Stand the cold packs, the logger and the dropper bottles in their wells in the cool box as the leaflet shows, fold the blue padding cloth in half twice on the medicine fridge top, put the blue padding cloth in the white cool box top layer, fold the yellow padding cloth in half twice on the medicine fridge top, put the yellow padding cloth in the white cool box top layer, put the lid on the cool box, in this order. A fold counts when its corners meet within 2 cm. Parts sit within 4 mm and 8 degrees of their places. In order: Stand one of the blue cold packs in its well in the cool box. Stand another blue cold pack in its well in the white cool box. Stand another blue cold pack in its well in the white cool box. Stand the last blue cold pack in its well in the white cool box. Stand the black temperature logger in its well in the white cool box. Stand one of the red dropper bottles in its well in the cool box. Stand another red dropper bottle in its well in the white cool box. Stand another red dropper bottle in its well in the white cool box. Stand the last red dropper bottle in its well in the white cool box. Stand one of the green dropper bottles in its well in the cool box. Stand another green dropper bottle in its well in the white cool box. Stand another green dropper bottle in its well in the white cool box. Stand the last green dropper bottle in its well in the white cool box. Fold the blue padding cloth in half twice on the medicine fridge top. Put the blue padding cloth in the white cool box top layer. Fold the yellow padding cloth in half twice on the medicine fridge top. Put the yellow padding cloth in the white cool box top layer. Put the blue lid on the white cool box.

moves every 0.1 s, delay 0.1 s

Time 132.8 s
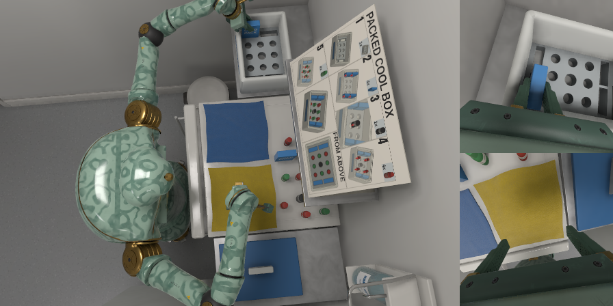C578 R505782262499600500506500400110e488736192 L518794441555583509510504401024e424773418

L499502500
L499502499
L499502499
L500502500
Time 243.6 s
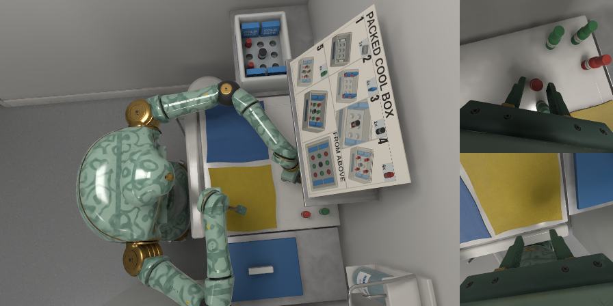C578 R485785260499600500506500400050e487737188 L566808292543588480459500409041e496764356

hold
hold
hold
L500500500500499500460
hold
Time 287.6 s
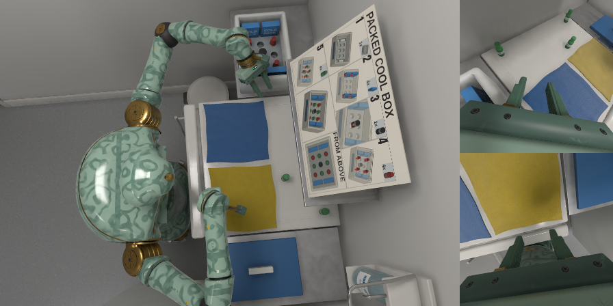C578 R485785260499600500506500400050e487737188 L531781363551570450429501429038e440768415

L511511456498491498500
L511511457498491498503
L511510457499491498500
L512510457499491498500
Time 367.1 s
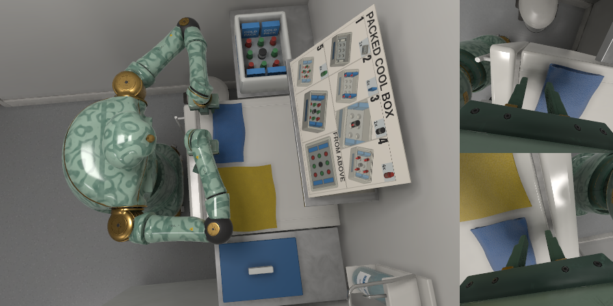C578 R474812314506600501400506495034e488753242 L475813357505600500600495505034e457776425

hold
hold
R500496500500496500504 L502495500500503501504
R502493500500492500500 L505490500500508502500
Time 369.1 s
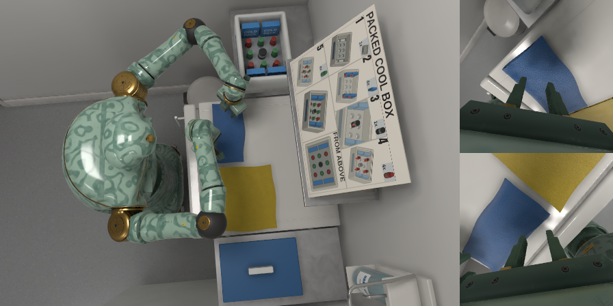C578 R479803317510599496444502417038e483741247 L497803354490599494564501423038e465765416

R502500508497484498500 L511502489498516502500
R503501510497484498500 L510503488498517503500
R504503514498484497500 L509504486499517504500
R505505518499484495500 L508506484499517504500
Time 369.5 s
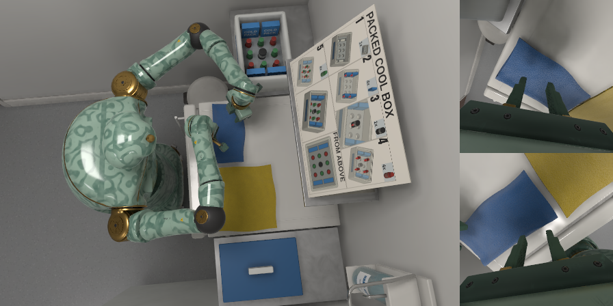C578 R479803319513599495463501407038e482740251 L502804350486599493546501411038e470763410

R505506521499483495500 L508506483499516504500
R505507523499484495500 L507506482498516503500
R505507523500485495500 L506506483498515503500
R505506520500487495500 L505506486499513503500
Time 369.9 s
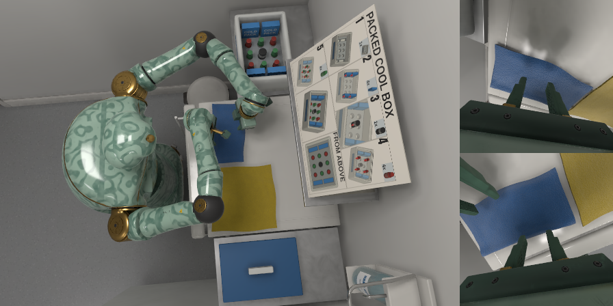C578 R482806328521598498489500401038e481740259 L506807342478597496520501402038e475762401

R504504514500491497500 L504503489499509502500
R502502509500494498500 L503502493499506501500
R500501505
L500500499
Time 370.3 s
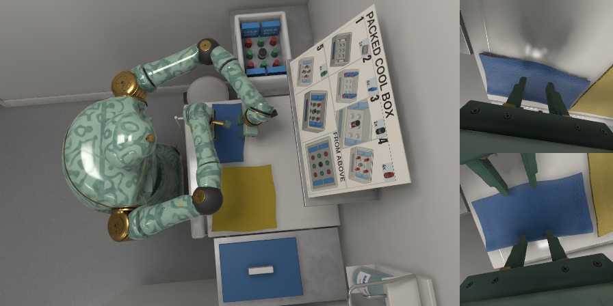C578 R484809335525597501503500400038e481741264 L508809338474596499505500400038e478762394

hold
hold
R500502500 L498502499
R501506500 L496505499
R502509500 L494509500500501499500
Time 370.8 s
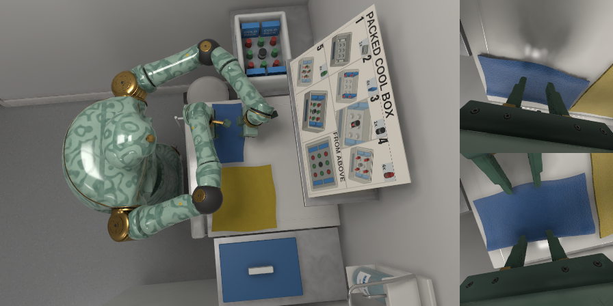C578 R484809336526597501504500400038e481741265 L508810337474597499505500400038e478762394

R503511500 L493511500
R503511500 L493511499
R503509500 L494509499501500500500
R502506500500501500500 L495507499
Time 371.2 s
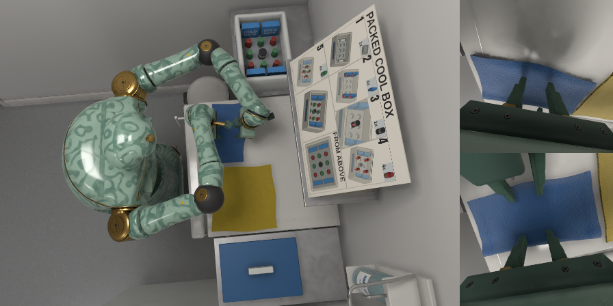C578 R485814336526597501504500400038e482744265 L506814337475597499504500400038e478765396

R501504500 L497505499500501500500
hold
L499500500
hold
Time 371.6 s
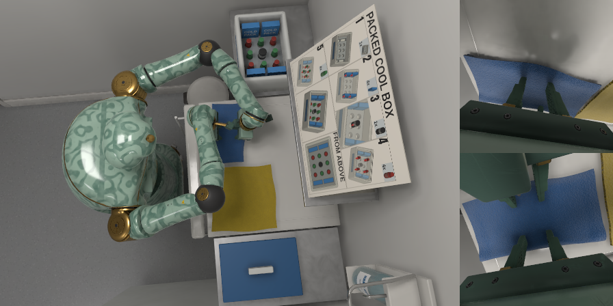C578 R486816336526597501503500400038e482745265 L505816337475597500503500400038e478766396

hold
R500500500
R500501500 L499501500
R500502500 L499502500
R500502500 L499502500
R500502500 L499502500
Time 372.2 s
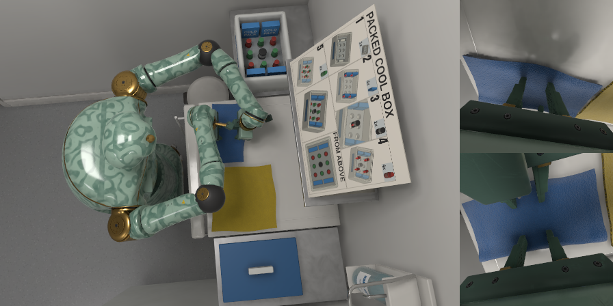C578 R486816336526597501503500400038e482745265 L505817337475597499503500400038e478767396

R500502500 L498503500
R500502500 L498503500
R500503500 L498503500
R500503500 L499503500
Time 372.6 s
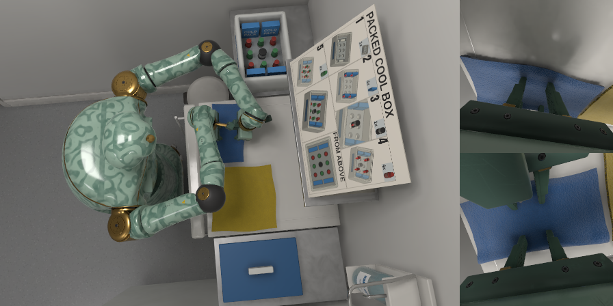C578 R486817336526597501503500400038e482746266 L504818337475597499503500400038e478768397

R500503500 L499502500
L499502500
hold
R500502500500500500494 L499503500500500500493
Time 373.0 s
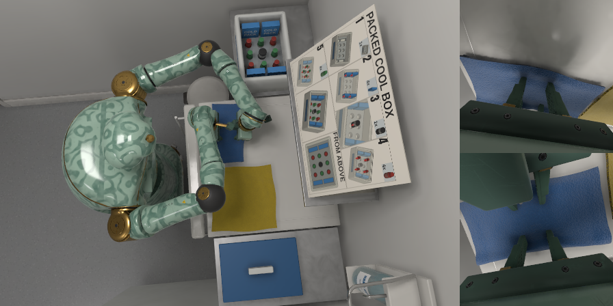C578 R487818336526597501503500400038e483746266 L504819337475597499503500400038e478768397

hold
hold
hold
R501502500500500500495 L499502500500500501495
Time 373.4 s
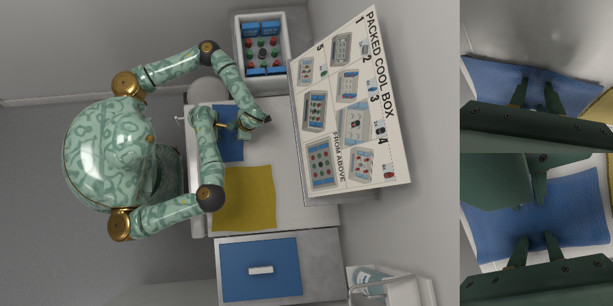C578 R487818336526597501503500400032e483746266 L504819337475597499503500400031e478768397

hold
R500502499500500500494 L500503501501499500495
hold
R500502500500500500494 L499503500500500500494
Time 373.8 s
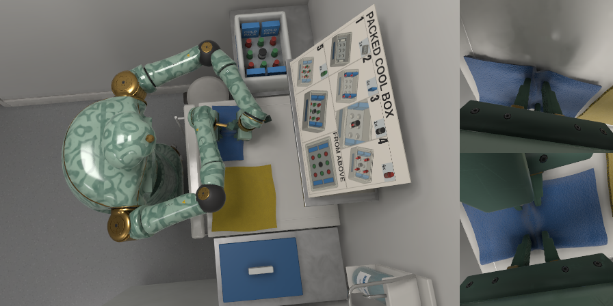C578 R487818336526597501503500400023e483746266 L504819337475597499503500400022e478768397

R500503500
R500503500500500500494 L500502501500500501494
R500502500 L500503501
R500502500499499500494 L500503500500500500493
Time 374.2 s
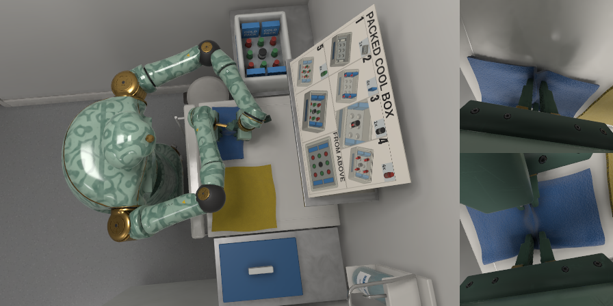C578 R487818336526597501503500400013e483747266 L504819337475597499503500400013e478768397

R500502500499499500494 L500503500500500500493
R500503500500500500500 L500503500500500500495
L500503500501500500495
R500502500
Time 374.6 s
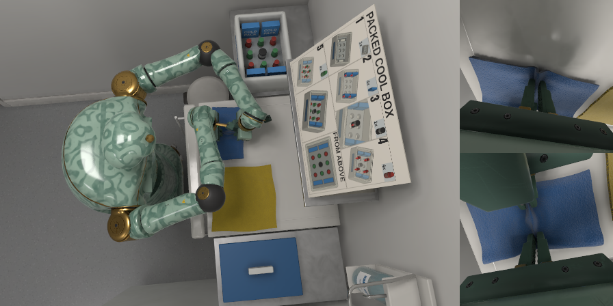C578 R487818336526596501503500400006e483746266 L504819337475597499503500400008e478768397

hold
R500503500500500500490
hold
hold
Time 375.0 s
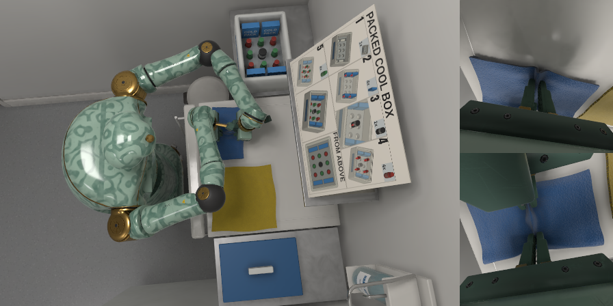C578 R487818336526596501503500400005e483746266 L504819337475597500503501400008e478768396

R500502500
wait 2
R500496500 L500496500
R500488500 L500489501
R500479500 L499480501
R499473501 L499472501
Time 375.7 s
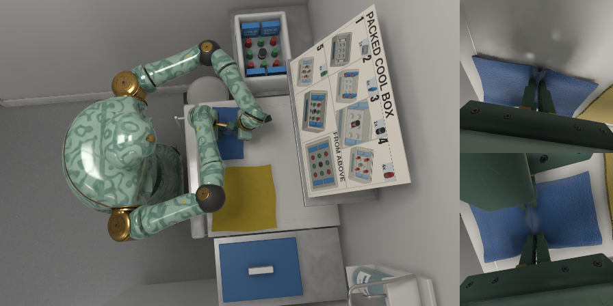C578 R487816336526597501503500400005e482745265 L504817337475597500503501400008e478767396

R499470503 L499470502
R500470505 L499471504
R500472507 L499472507
R499473510 L499472510
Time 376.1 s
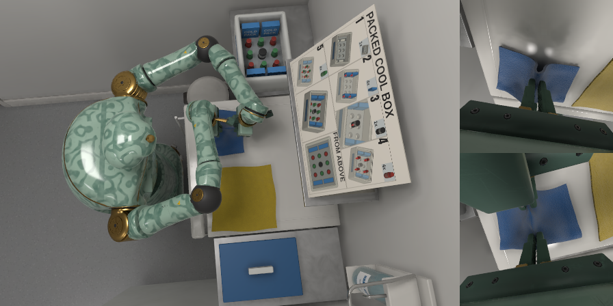C578 R487804337526596501503500400005e479739265 L504805338475597500503500400008e477759397

R499474514 L499474514
R499476517 L499477517
R500481518 L499481518
R500485517 L499484517
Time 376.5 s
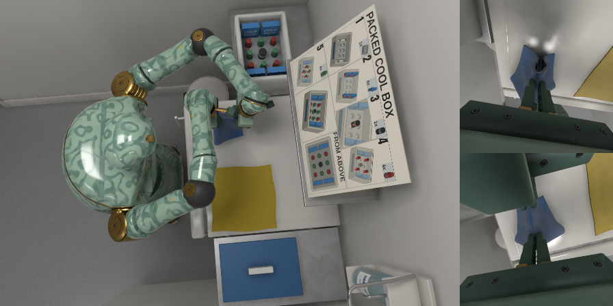C578 R487794342526597501503500400005e475734270 L504794344475597500503500400008e473752399

R500489512 L500488512
R499492508 L500492508
R499496504
L499499501500500500500
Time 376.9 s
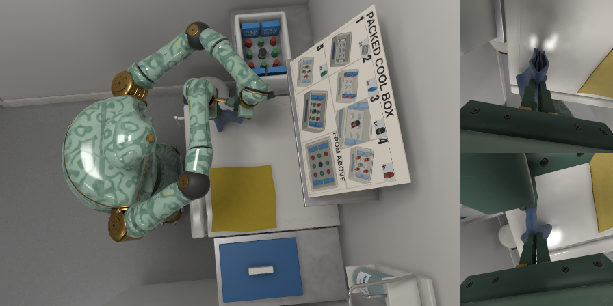C578 R487789348526597501503500400005e471732275 L504790349475597500503500400008e470748402

hold
hold
hold
hold
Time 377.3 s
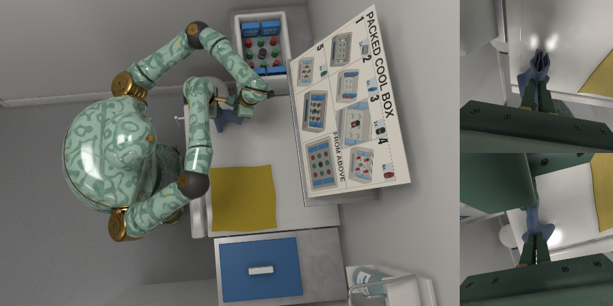C578 R486789348526597501503500400005e471732275 L503789349475597500503500400008e470748402

hold
hold
hold
hold
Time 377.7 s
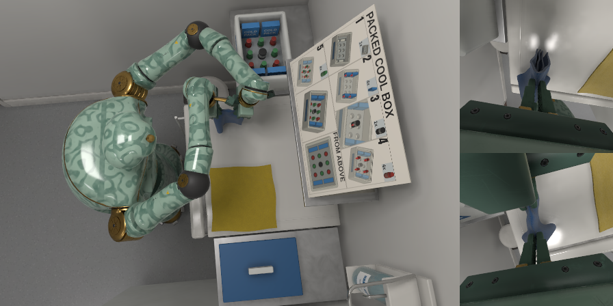C578 R486789348526597501503500400005e471732275 L503789349475597500503500400008e470748402

hold
hold
hold
hold
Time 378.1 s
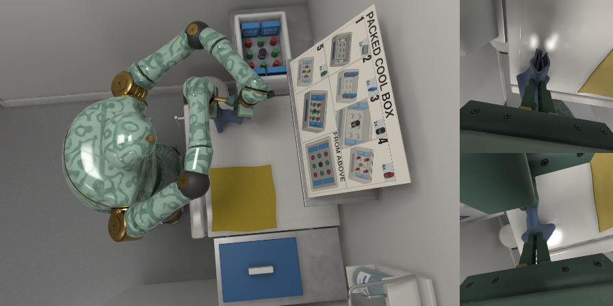C578 R486789348526597501503500400005e471732275 L503789349475597500503500400008e470748402

hold
hold
hold
hold
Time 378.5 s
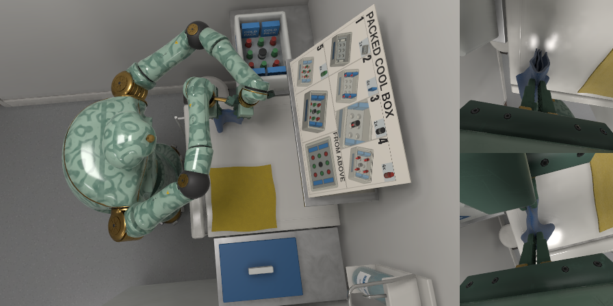C578 R487789348526597501503500400005e471732275 L503789349475597500503500400008e470748402

hold
hold
hold
hold
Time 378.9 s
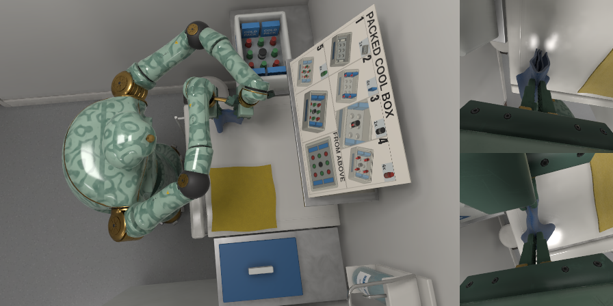C578 R487789348526597501503500400005e471732275 L503789349475597500503500400008e470748402

R499497504 L499497504
R499495509 L499494509
R499492514500501499500 L499491514
R499492515 L499492515
R499499505 L500499506501500500500
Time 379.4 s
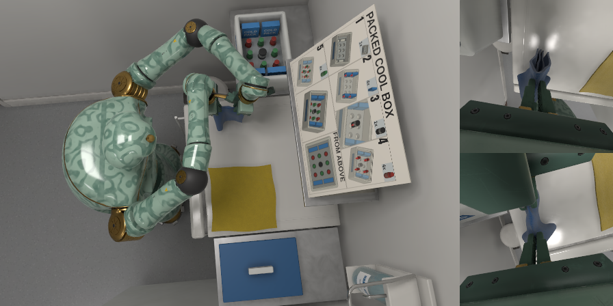C578 R486787352526597501503500400005e469732279 L503787353475597500503500400008e468747404

R500507493502500500500 L500507493502500500500
R501510484 L500510483503500500500
R500507481502500500500 L500508480
R498505480502500500500 L499505481502500500500
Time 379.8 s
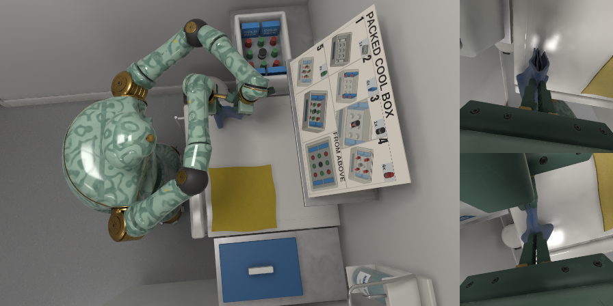C578 R487789350527596502503502400005e471733277 L504789351475597502503503400008e469747403

R499503480502500500500 L499503481
R500503479502500500500 L500503479502500500500
R499503479502500501500 L500503479502500500500
R499504480502500501500 L499504480502500499500
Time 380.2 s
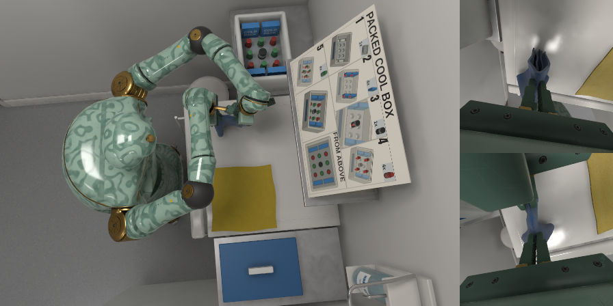C578 R487790342527596506503505400005e475732267 L504791343474597504503505400008e473748396

R499505480502500500500e509506478 L499505480502500499500
R499506480502500500500 L500506480503500500500
R500507481502500500500 L500506480503500500500
R500507481503500500500 L499507481503500500500
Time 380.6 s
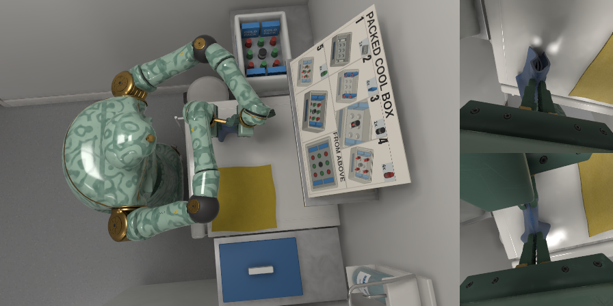C578 R487793334527596509503508400004e479734257 L504793335475596508503508400008e477749388

R499508482503500500500 L499508482502500500500
R499509482502500501500 L500510482502500500500
R500510482502500501500 L500510483503500500500
R499511483503500500500 L500511484503500499500
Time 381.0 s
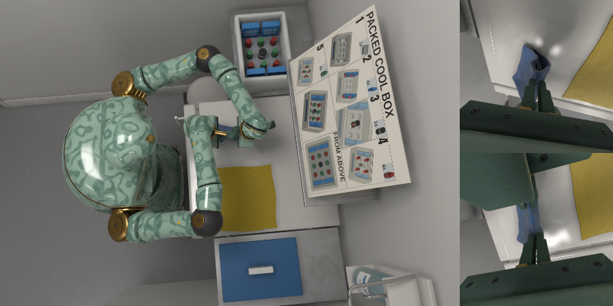C578 R487796327527596512503512401004e481737247 L504796328474596511503512401008e479750380

R499511485 L499511485502500499500
R499507491501500500500 L499507490
R499502497
R499500500
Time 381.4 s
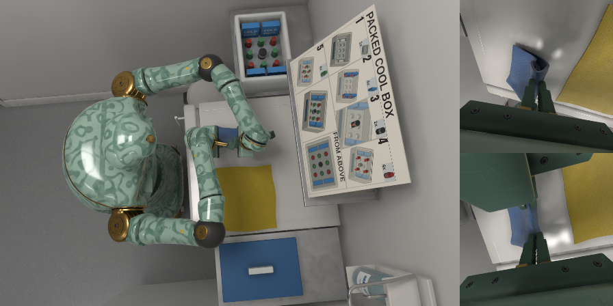C578 R487801320526595515503515401004e483740240 L505801321475596514502515401008e481752374

hold
R500498500 L499498500
R500492501499501500500 L499492501
R500484502498501500500 L499484502499499500500
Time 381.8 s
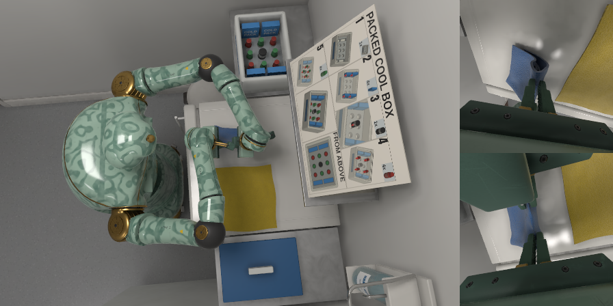C578 R487801320526595515503515401004e483740240 L505801321475596514502515401008e481752374

R499476504496500500500 L499476503497499500500
R498471506496500500500 L499471506495500501500
R499471513496500500500 L499471513496500501500e494489513
R499474520496500500500 L499475519496500500500e493491520
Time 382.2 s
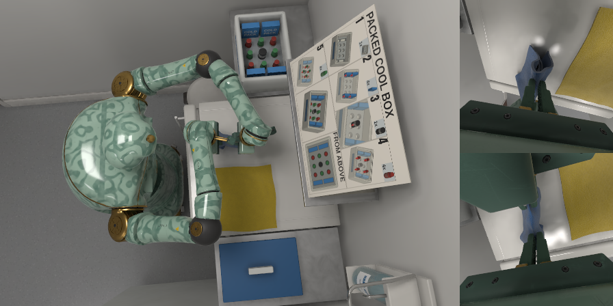C578 R487793321526596511503511401004e479734243 L505794322475596511503512401008e479747376

R500482526496500500500 L499482525497500500500
R499488529497500499500 L499487529497500500500
R499494531498500499500 L499493531
R500497532499500499500 L499497533498500500500
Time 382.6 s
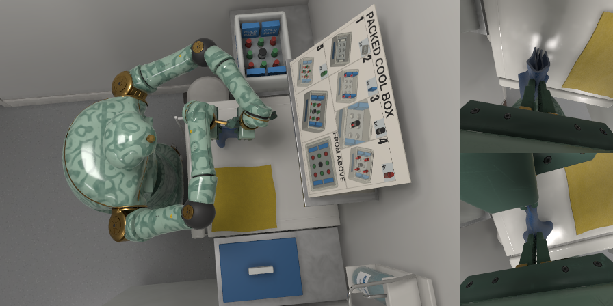C578 R487784331526596505503504400004e475729256 L504784332474597505503506400008e475744386

R500499533499500500500 L499499533
R500499532498500499500 L499499532498500500500
R499499529 L499499529
R499499525499500499500 L499499525499500500500
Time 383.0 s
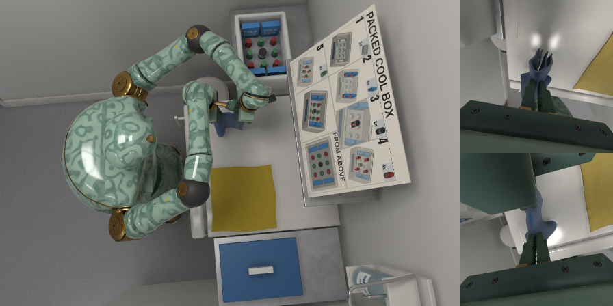C578 R487783345526597502502502400004e471729271 L504784346475597502503503400008e471744397

R500499518 L499499518499500500500
R500500512 L499499512
R499500506
R499499502500500500500 L500499501
